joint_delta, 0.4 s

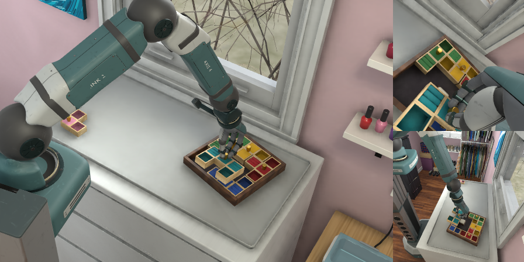R joints 37 53 98 12 -11, 495 -320 116, -32 10 -94, 83 -44 -33, 6, tips 16 37 123, 23 58 125, 6 58 125. Torso joints 980. Base. Camera -573 -545 1222, 70 21 -69, 34 -94 6

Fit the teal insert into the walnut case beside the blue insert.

R481566388499575494t500506498i500498498m500495498 B500500500
